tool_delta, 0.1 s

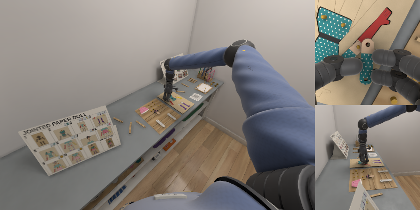R 103 691 804, 0 100 -1, -47 -1 -88, 11, tips 0 -18 159, 15 15 160, -15 16 160. Base. Camera 723, 0 69 72, 100 0 0

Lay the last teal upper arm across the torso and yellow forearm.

R510443504501500493489t500504498i500497499m500498499 B500500500
